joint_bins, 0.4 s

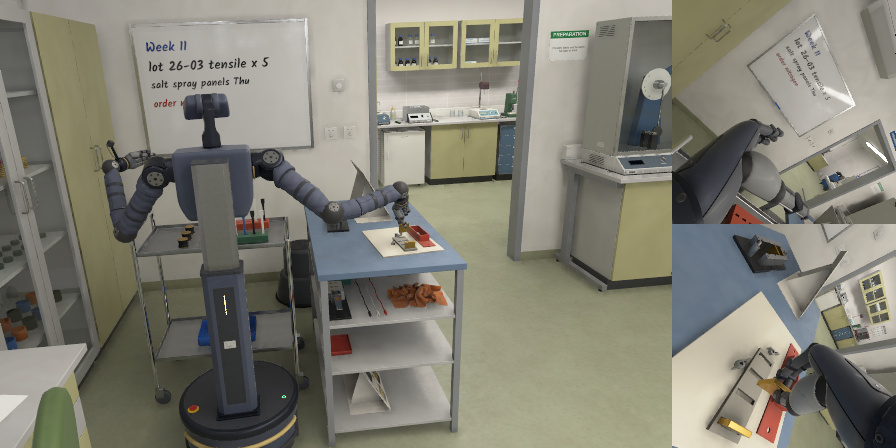R joints -46 38 86 74 82 -75 -82, 78 -787 958, 2 -34 -94, 100 5 0, 3, tips 15 36 125, 25 53 126, 6 55 125, -10 41 60, -21 40 54. L joints 16 32 32 118 85 -66 67, 507 326 1280, 36 -93 8, -93 -35 4, 96, tips 15 12 123, 21 -106 124, 4 -106 125, -13 -107 122, -28 -104 102. Torso joints 768. Base. Camera -1978 -177 1661, 94 -14 -31, -16 -99 -4

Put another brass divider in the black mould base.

134 123 106 193 102 136 199 0 128 128 128 128 128 128 128 128 128 128 129 127 128 129 127 128 128 128 128 128 128 128 255 128 128 128 128 128 128 128 128 128 128 128 128 128 128 128 128 128 128 128
